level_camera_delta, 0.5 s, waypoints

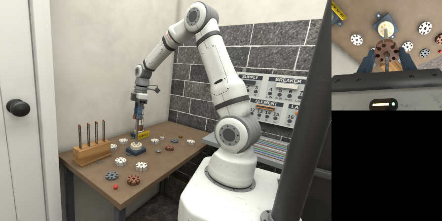R -127 243 883, -8 100 -4, 41 -1 -91, 51. Base. Camera 450, 2 23 97, 100 -9 0

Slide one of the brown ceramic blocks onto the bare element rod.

R504530502476501555495 B500500500
